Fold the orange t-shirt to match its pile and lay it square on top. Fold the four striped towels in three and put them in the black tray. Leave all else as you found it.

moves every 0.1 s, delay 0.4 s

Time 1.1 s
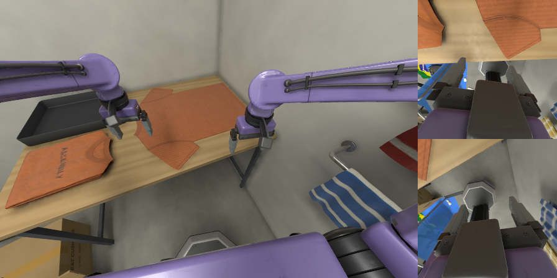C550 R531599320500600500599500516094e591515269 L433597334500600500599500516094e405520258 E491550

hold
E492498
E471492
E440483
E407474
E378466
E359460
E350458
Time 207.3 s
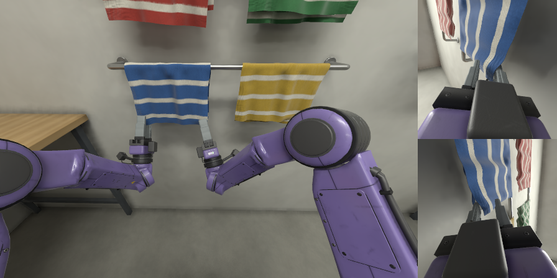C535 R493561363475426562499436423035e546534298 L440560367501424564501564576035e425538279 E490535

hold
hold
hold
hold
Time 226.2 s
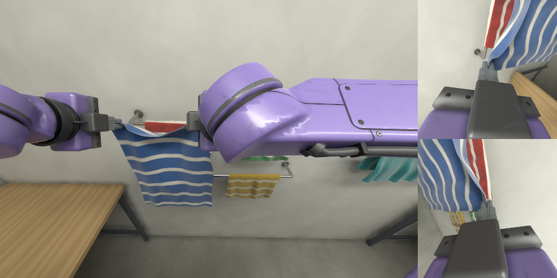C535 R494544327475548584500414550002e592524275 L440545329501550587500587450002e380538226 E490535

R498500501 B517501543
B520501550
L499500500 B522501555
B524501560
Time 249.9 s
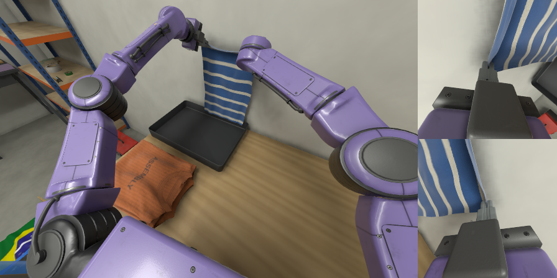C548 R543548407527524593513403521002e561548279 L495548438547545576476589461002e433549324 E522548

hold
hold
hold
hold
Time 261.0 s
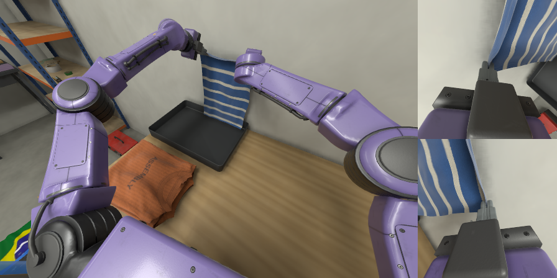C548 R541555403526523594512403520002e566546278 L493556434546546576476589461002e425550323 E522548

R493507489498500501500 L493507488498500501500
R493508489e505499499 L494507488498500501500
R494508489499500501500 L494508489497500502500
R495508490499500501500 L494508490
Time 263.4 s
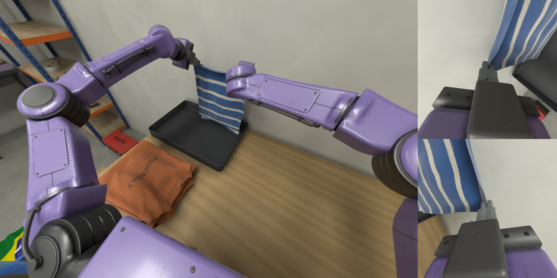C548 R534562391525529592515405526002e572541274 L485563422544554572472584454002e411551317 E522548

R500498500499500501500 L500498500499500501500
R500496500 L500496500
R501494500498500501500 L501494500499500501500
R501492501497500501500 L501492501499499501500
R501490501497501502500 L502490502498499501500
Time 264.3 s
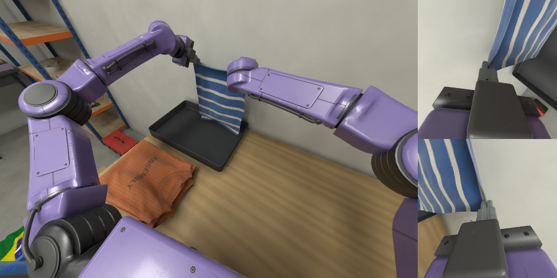C548 R534560392525533591517406529002e571540274 L486560423543556571471583452002e414549318 E522548

R501488502497500502500 L502488501498500501500
R501489502497500502500 L501490501498500501500
R501490501497500502500 L501491501498500501500
R501492501 L501493501498500501500
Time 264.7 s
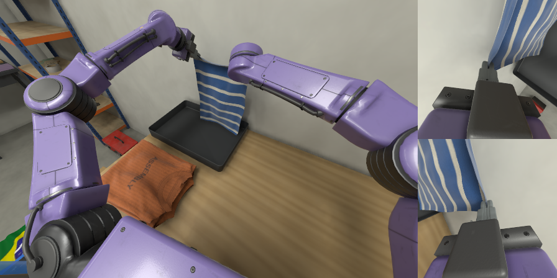C548 R535556392524538589520408533002e569540274 L486556424542559569469581450002e417547319 E522548

R501494500499500501500 L501494501
hold
hold
hold
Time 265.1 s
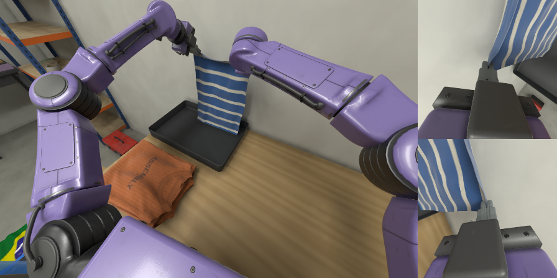C548 R535552393523542588523410537002e567540275 L486552424541561568468579448002e421545319 E522548

hold
hold
hold
hold
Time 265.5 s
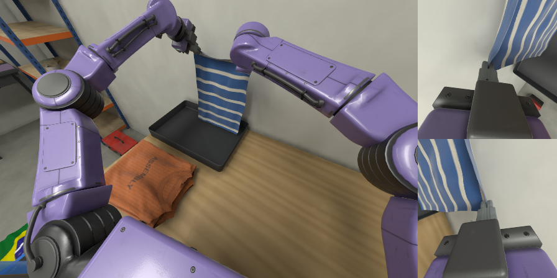C548 R535551393523543587523410538002e566540275 L486551424541562567468579447002e423545320 E522548

hold
hold
hold
hold
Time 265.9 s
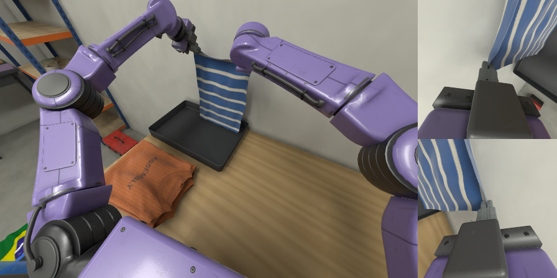C548 R535551393523543588523410538002e566540275 L486551424541562567468579447002e423545320 E522548

hold
hold
hold
hold
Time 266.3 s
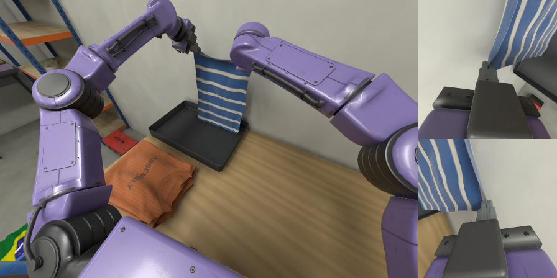C548 R535551393523543588523410538002e566540275 L486551424541562567468579447002e423545320 E522548

hold
hold
hold
hold
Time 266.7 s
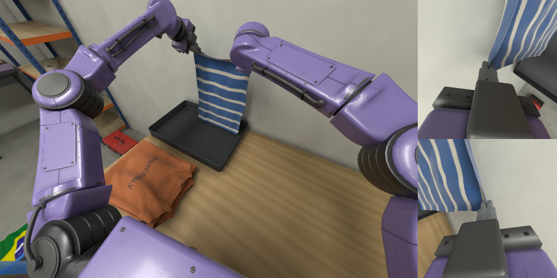C548 R535551393523543588523410538002e566540275 L486551424541562567468579447002e423545320 E522548

hold
hold
hold
hold
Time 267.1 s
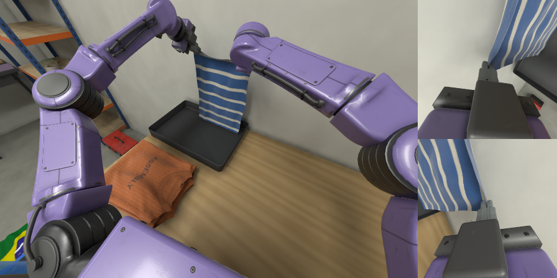C548 R535551393523543588523410538002e566540275 L486551424541562567468579447002e423545320 E522548

hold
hold
hold
hold
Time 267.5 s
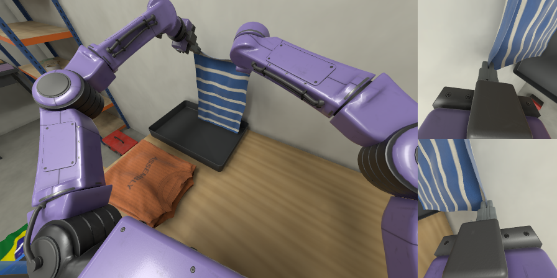C548 R535551393523543588523410538002e566540275 L486551424541562567468579447002e423545320 E522548

hold
hold
hold
hold
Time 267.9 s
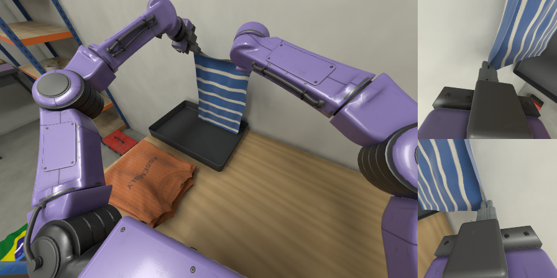C548 R535551393523543588523410538002e566540275 L486551424541562567468579447002e423545320 E522548

R488502481e509493494 L488503480e473503491
R477506462e515484487 L477509461500499501500e450507480
R469514450498500501500e516481484 L468518449499499501500e440513474
R468524449495500502500e510484487 L468528448497500502500e447518475
R473537456493500504500e507491492 L473540455495501503500
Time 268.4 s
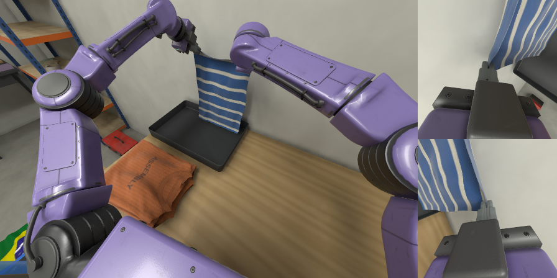C548 R535551393523543587523410538002e566540275 L486551424541562567468579447002e423545320 E522548

R478546463492501504500e505496496 L478549463494501503500
R481549468492501505500 L481551468494500503500
R481546468492500504500 L481547468494500503500
R481540468493500504500 L481541468494500503500
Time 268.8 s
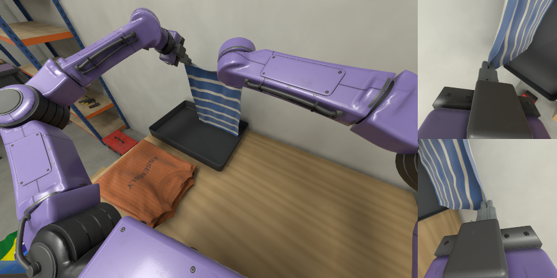C548 R523559374522547586525412541002e573534270 L475561405539564566467577446002e400551310 E522548

R482534470493500504500e499501501 L482535470495500503500
R485528475493500505500e500503502 L485528475495500503500
R488522480492500505500e500504503 L488523480495500503500
R492514486492500505500 L491516486494500503500
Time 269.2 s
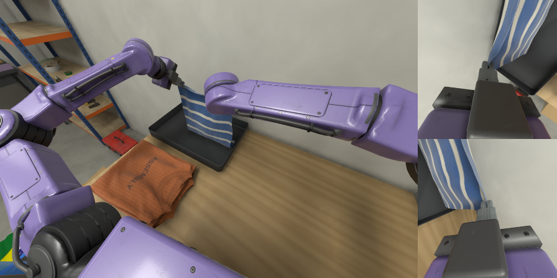C548 R516576362519556581530418549002e573533268 L467579393537570562464572440002e389561302 E522548

R494508490493500504500 L494509490495500503500
R497504495 L497504494
R499502498498500501500
L500500500499500501500
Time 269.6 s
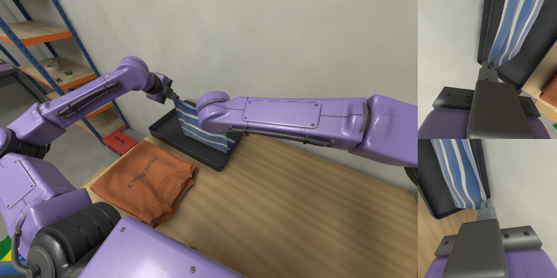C548 R511584354516563576534424555002e573534269 L463587385535574558462568437002e384566298 E522548

hold
hold
hold
hold
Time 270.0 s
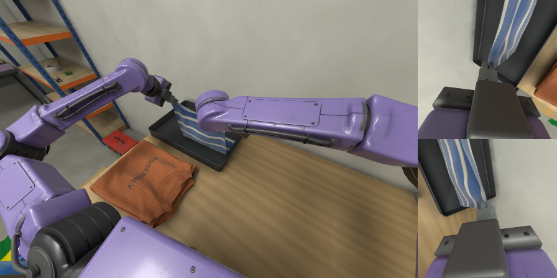C548 R510586352514567573536428559002e573534269 L462589383533576556461565435002e384567297 E522548

hold
hold
hold
hold
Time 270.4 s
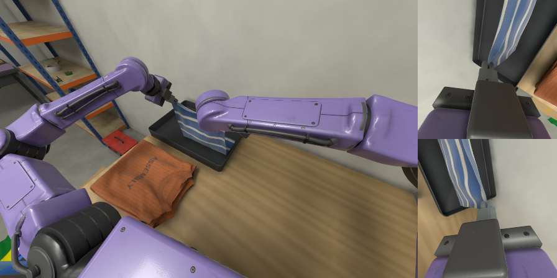C548 R510586352514567573536428559002e573534269 L461588383533577555460564434002e384567298 E522548

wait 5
R502501502 L502501502
R504502505 L504502505
R507505510 L507505510
R509507513 L509507514500500499500
R511509516 L510509517
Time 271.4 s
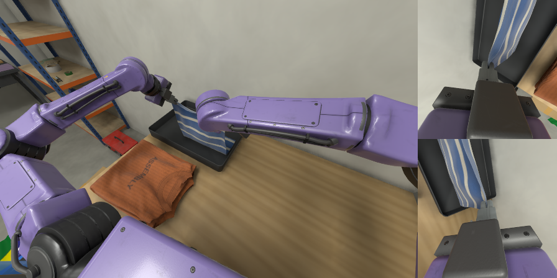C548 R510586353514567573536428559002e573534269 L462588383533577555460564434002e384567298 E522548

R512510518e506512507 L511510518
R512512518 L511511518500501500500
R512514518501500500500 L511513518
R511515517 L511514517
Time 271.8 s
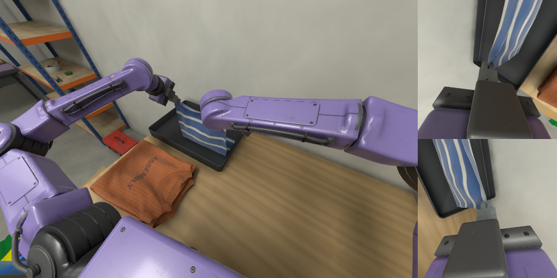C548 R513588356514567573536428559002e573536270 L464591387533577555460564434002e386565300 E522548

R510516517501499499500 L511515516
R510516516501499499500 L510516516
R511517516502500499500e502514507 L510516516
R510516516 L510516517
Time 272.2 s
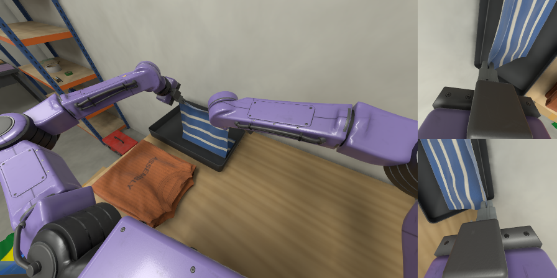C548 R517593363514567573536428559002e575540273 L468595394534577554460564434002e390562304 E522548

R510517516 L511516516e513502512
R510517516501500499500 L511516516
R510517516 L510517515
R510516516 L509517516
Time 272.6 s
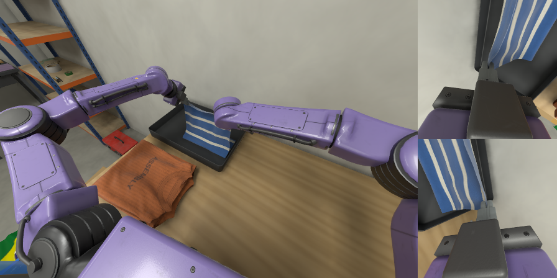C548 R521600370515565574535426558002e575546276 L473602401533577554460564434002e397560310 E522548

R510517515501500500500 L509517515
R510518515502500500500 L510517515
R510518515e500517506 L510517515
R510518515501500499500 L509517515
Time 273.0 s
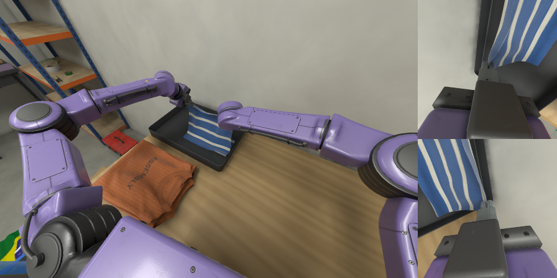C548 R524606376516565575535426557002e575549278 L476608407534577554460564434002e401560314 E522548

R509518514 L509517515
R508517513501500499500 L508516514
R507514511 L507514512
R506511509 L506511509
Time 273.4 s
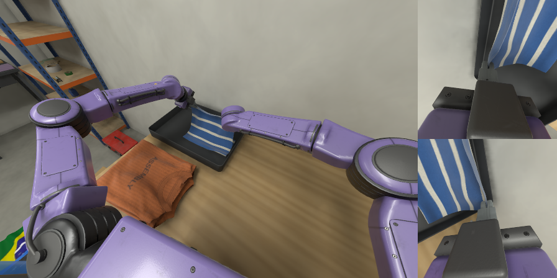C548 R528612382516563576534425556002e574554280 L480614412534577554460564434002e407561318 E522548

R504507506 L504508506
R502504503
L501501501
hold
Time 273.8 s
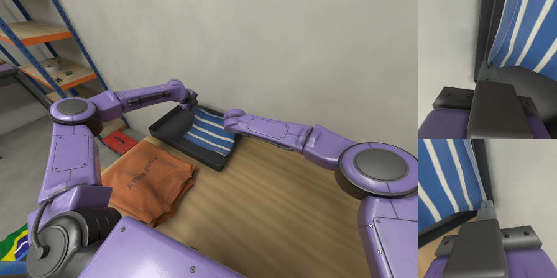C548 R531619387516563576534424555002e573561282 L483621418534577554460564434002e414563323 E522548

hold
hold
hold
hold
R500502499 L499502498
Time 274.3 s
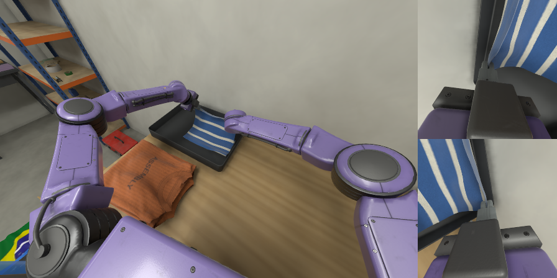C548 R532620388516563576534424555002e572561282 L483622419534577555460564435002e415563323 E522548

R499505497 L498504497
R497509495499500501500 L496508495
R496511493498500502500 L495510493499499501500
R494512491497499503500 L493511490498499501500
R493512489496499503500 L493511487497500502500
R492511486495500503500e504504500 L491511485
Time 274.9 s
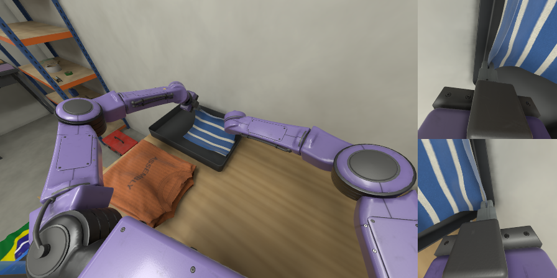C548 R531622387516563576534424556002e572562282 L483623418534577555460564435002e414564323 E522548

R491511485495500503500 L491510484498500502500
R491511484495500503500 L490509484497500501500
R491510484495500503500 L491509484497500501500e488504494
R491510484495500503500 L491510484497500502500e488505494
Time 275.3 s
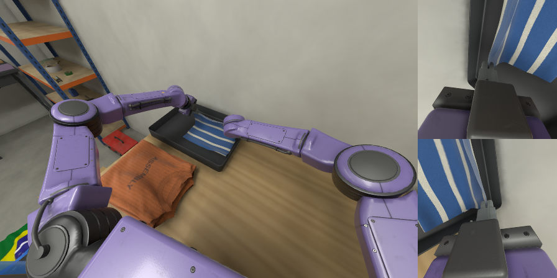C548 R529626383513567573536428559002e573562282 L480627414532579553459562433002e411564321 E522548

R490511485495500503500 L491511485497500502500
R491512485494500503500 L491512485497500502500
R491513486494500503500 L491512486497500502500
R491514486494500503500 L491512486497500502500
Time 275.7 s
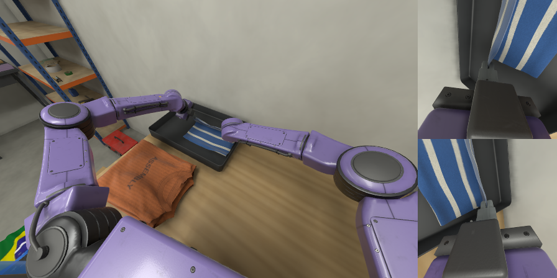C548 R526630377511572569539433564002e575563282 L476631408530581550458559431002e406565319 E522548

R492514486494500504500 L492513486497500502500
R492514486494500504500e503508501 L492513486496500502500
R492514487494500504500 L492514486496500502500
R492515487495500503500 L492513487497500502500
